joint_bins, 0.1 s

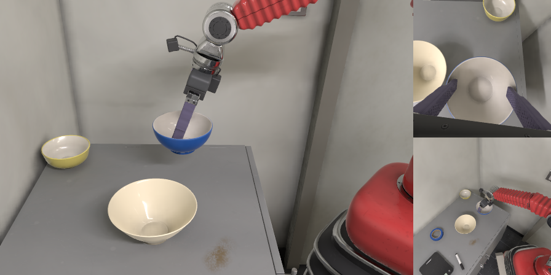R joints -37 22 95 -1 45 2, 540 386 170, 26 17 -95, 58 -81 1, 113. Camera -58 963 626, 57 -64 -51, -73 -68 3

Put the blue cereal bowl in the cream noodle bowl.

121 130 125 128 128 128 254
